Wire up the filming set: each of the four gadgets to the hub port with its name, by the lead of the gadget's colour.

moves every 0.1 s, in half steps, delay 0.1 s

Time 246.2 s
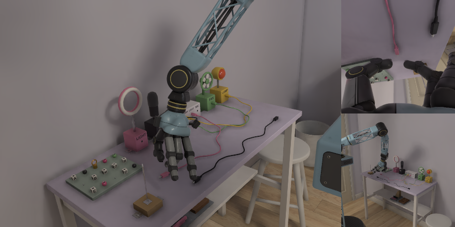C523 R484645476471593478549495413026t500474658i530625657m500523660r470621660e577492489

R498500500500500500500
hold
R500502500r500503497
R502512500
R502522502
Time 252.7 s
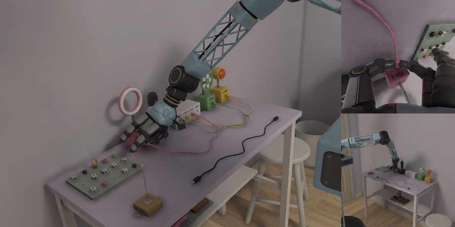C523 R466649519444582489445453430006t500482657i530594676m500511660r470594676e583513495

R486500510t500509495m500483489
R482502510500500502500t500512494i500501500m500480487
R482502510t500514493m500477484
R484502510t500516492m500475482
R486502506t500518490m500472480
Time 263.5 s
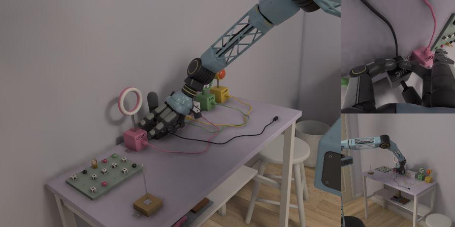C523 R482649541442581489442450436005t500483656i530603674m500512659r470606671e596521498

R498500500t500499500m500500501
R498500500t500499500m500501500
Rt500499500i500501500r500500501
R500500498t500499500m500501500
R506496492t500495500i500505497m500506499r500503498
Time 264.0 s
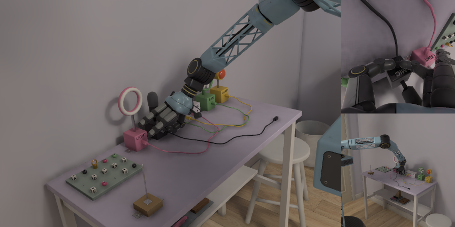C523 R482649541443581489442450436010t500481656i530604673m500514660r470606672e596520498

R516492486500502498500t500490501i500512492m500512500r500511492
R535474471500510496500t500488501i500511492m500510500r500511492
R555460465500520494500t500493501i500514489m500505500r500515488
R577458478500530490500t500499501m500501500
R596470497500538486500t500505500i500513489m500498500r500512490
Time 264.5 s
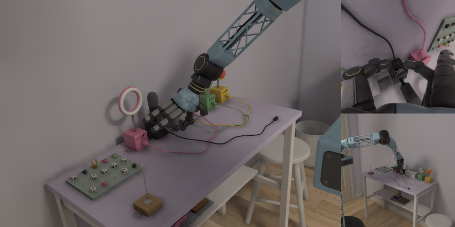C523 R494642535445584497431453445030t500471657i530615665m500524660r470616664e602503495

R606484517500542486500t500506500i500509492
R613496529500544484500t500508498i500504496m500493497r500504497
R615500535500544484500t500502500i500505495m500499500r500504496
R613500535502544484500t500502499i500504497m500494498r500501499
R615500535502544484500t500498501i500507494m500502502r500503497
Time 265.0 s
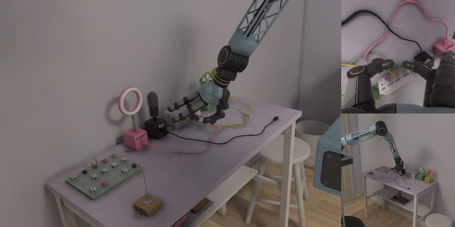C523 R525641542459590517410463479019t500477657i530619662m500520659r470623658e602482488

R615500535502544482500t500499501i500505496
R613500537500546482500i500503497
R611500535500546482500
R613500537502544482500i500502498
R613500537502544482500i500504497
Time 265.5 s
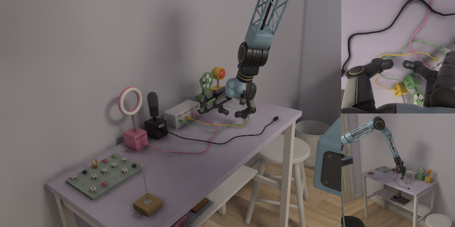C523 R557640551483594530405476518022t500476658i530622660m500521660r470625656e591473483

R613502537502546484500
R611502539502546482500i500502498
R611502539500544482500
R607504537500544482500e412536494
R597510531500542484500e408550496
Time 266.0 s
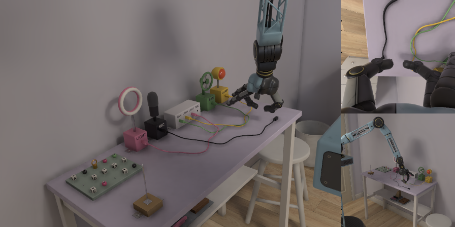C523 R588641561509595531418489556022t500476658i530625657m500521660r470625656e574476481

R575518526502536484500e412560498
R540522517502526488500e428556500
R514522508500516492500
R500516502
hold
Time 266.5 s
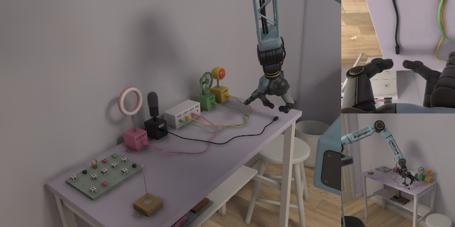C523 R600645565522593528432494573022t500476658i530625657m500521660r470625656e560487482

R498502498
hold
hold
hold
R498510498500504500500t500498500m500502500
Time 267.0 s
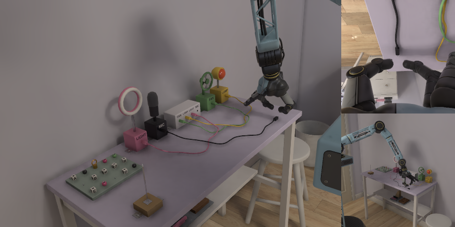C523 R600645565523593528431495573022t500476658i530625657m500521660r470625656e560487481

R496522496500508500500
R494532496500508498500
R496536498502508498500
R498534498
R500528498500502500500t500503500m500498500
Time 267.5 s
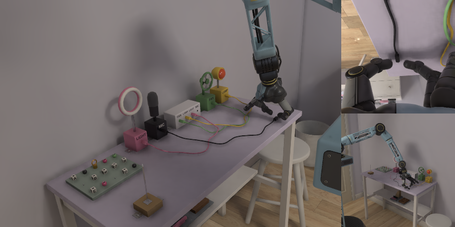C523 R599653564525593527436495577026t500474658i530625657m500523660r470625656e555495482

R500520500t500506500m500495500
R500516500m500495500
Rt500504500m500495500
R498508500m500495500
Rt500502501m500495500
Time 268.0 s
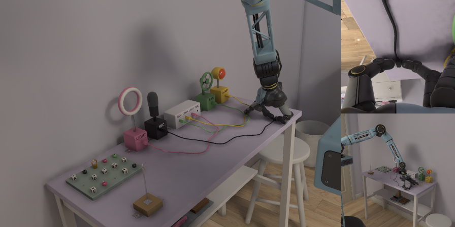C523 R599656564525593527436495577014t500480657i530626655m500517660r470625656e556497483

Rt500502501m500495500
Rt500503501m500495500
Rt500502499i500498502m500494497r500499501
Rt500510495i500493506m500482489r500494505
Rt500518489m500471479r500493506
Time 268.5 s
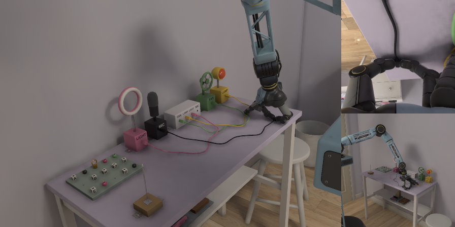C523 R599656564525593527437494577007t500482657i530626656m500512660r470623658e556497483

Rt500520488i500493506m500469477r500492506
Ri500493506r500492506
Ri500493506m500469477r500492506
Rt500520489r500492505
Rt500520488i500493506r500492505
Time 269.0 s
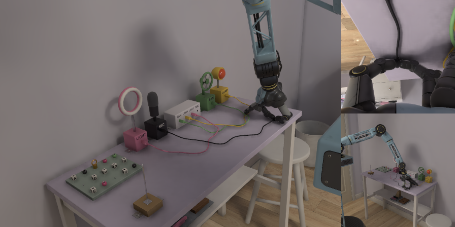C523 R598656564524593528437493577005t500483656i530624657m500512660r470611667e557497484

R502500498m500468476r500492505
R500492498r500492505
R492478502498496498500i500493506r500492505
R478460507498492500500t500520488i500492506r500492504
R458444511498482504500t500519489i500492506m500469478r500494503
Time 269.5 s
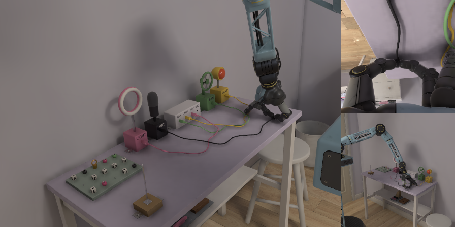C523 R596651565523593528435494575005t500483657i530617663m500512660r470599675e557493482

R440436514498472506500t500516491i500492506m500473482r500495502
R430440516500464510500t500513493i500492505m500477485r500496502
R424450516498458514500t500515491i500492505m500474482
R428464514498452516500t500517490i500492505m500471480r500499500
R432476512500450518500t500519488i500492505m500469476
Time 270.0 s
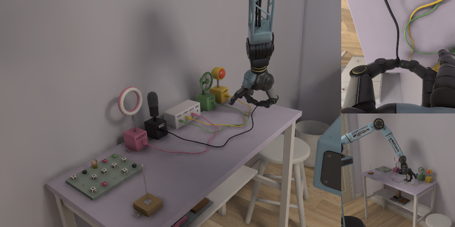C523 R578638569504595532414487549005t500484657i530605671m500512660r470593677e572477481

R438488508500450518500t500520487i500493504m500467475r500501499e623488523
R444496503498450518500e621506525
R450502501498452518500e625520527
R456504503501452520500e625532527
R458506501501450520500e621546527
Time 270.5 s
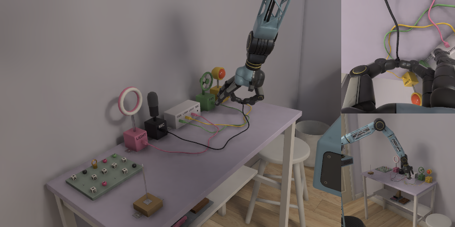C523 R562637569477594527404474506005t500484657i530599675m500512660r470594676e600479487

R456504501501450520500e615556525
R452506499498448518500e601568523
R450510501499448520500e581582524
R444514503499450520500e559592524
R438518506498450518500e535600525
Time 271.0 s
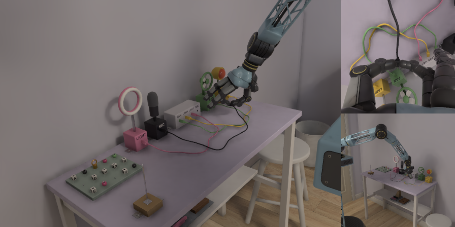C523 R548639570454588509416460463005t500484657i530599675m500512660r470594676e621496493

R432526508500452518500e511604524
R432536510500456516500
R438538514500466514500
R450536519500476510500
R466524519500486506500
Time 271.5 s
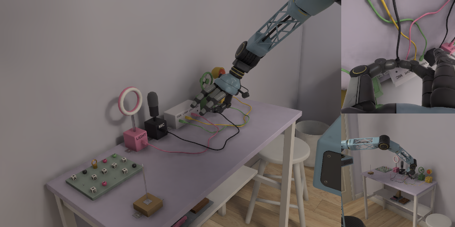C523 R531647573443582490440451436005t500484657i530599675m500512660r470594676e617523498

R480512513t500519488i500498500m500468476
R490502506t500516491i500497501m500472481r500497501
Rt500513493i500494503m500477485r500493503
Rt500510495i500493503m500482489r500494503
Rt500509495i500496502m500483490r500499501
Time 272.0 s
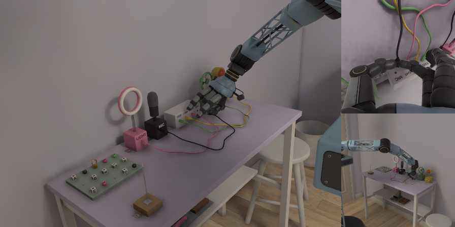C523 R528649575443581489442450435005t500483657i530593677m500512661r470589678e614527499

Ri500499500r500503499
Ri500502499r500504498
hold
R494500506
R488500512
R480502519i500502499r500502499
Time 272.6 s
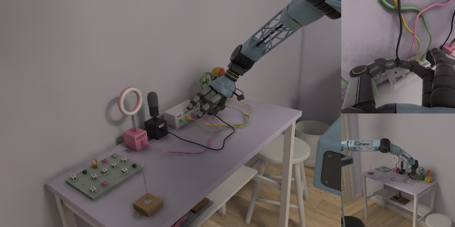C523 R527649576443581489442451435005t500483657i530593677m500512661r470593677e612529499

R477502523
R481500521
R488500512
R492498506
R494498506
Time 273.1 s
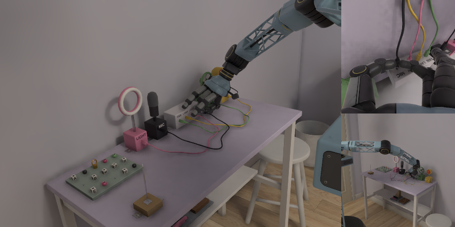C523 R523649580443581489442450435005t500483657i530594676m500512661r470594676e606533499

R492500506
R490502506
R486502508t500511494m500480488
R482502512t500514493m500477485
R480504513t500516491m500474482
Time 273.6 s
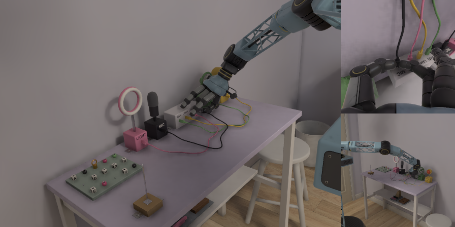C523 R522649582443581489442450435005t500483657i530594676m500512660r470594676e604536499

R480506511t500517490m500471479
R482504510t500519489m500468477
Rt500520488m500467475
hold
hold
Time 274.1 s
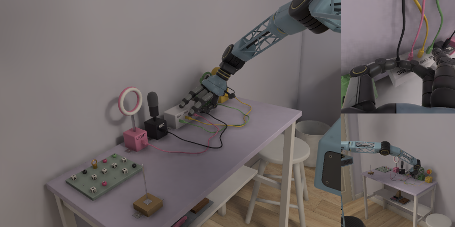C523 R520649583443581489442451435005t500484656i530594676m500512660r470594676e602537499

R494502504498500500500t500512494m500478487
R498500502t500502499m500495498
R498500502t500499500m500499500
R498502500m500501500
Rt500499500
R500500498t500499500
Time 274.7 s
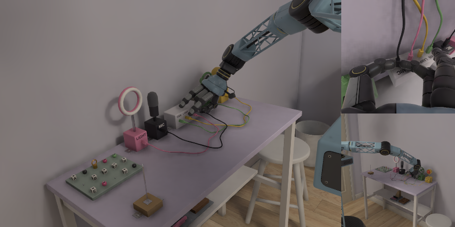C523 R520649583443581489442450436008t500482657i530594676m500514661r470594676e603537499

R506498492t500496500i500502499m500503500r500502499
R514492486500502498500t500491500i500515492m500509499r500514493
R529476471498508496500t500487501i500517491m500511499r500520489
R539460455496514494500t500492501i500516490m500508500r500517490
R534454437496518492500t500498501i500516489m500503500r500515490
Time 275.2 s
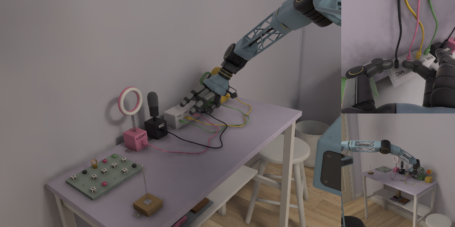C523 R525646578444582490439451438027t500473657i530609669m500523660r470609668e611524499

R520458423496520492500t500502500i500513490r500512491
R508466412494520490500i500509493
R499470402492522490500i500503497r500504496
R489474394492524490500t500501501i500504496
R479474387492524490500
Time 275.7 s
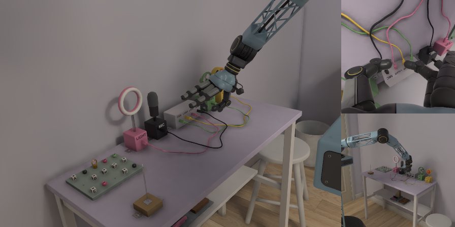C523 R528637556449586498424453455028t500473657i530622660m500524660r470623658e616494492

R471474383492526488500i500505496r500501499
R465476385492528486500i500503497
R457476387492528486500i500503497
R449480391492528486500i500501499
R445484399492530486500
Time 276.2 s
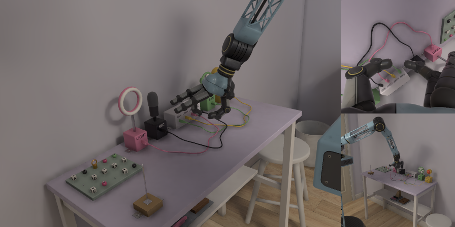C523 R519630525458591504411460480027t500474658i530624657m500524660r470624657e596469481

R442488412492528488500e389448449
R442492422494526488500e397462449
R442496430494524488500e395470447
R438498438494522490500e390476443
R434498442494522490500e392482441
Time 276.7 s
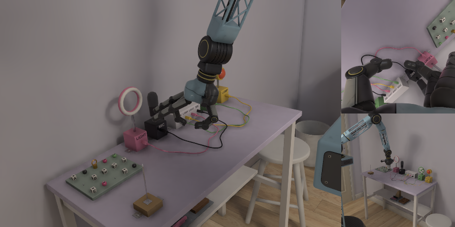C523 R504628504469595507405469506027t500474658i530625657m500524660r470624657e567459468

R433498448494524490500e398490439
R429498454494524490500e402496439
R425498456496522488500e408502440
R413500458494524488500e408510442
R397500461494528488500e411520446
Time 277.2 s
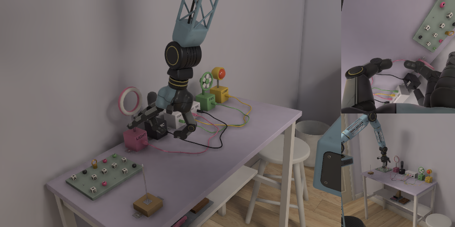C523 R485628491479598507406478528027t500474658i530625657m500524660r470624657e542459453

R385500463494530488500e413530446
R379500469494528488500e410540444
R375498475494528490500e413548446
R373498481496528490500e417558452
R386506487496526490500e425566464
